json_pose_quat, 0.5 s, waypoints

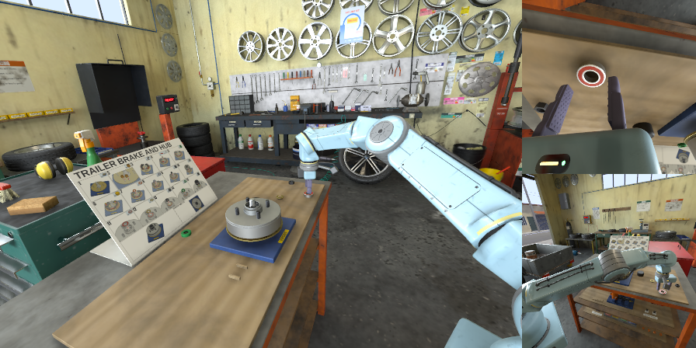R 709 -259 50, 0 0 -100, -76 64 0, 51. Base. Camera 137 382 451, 76 -55 -36, -61 -79 -8
{"arm": {"position": [0.709, -0.259, 0.050], "rotation": [0.001, 0.422, -0.907, 0.001], "gripper": 0.051}, "base": [0.000, 0.000, 0.000]}

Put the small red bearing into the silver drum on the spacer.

{"arm": {"position": [0.712, -0.262, 0.032], "rotation": [0.002, 0.421, -0.907, -0.002]}}
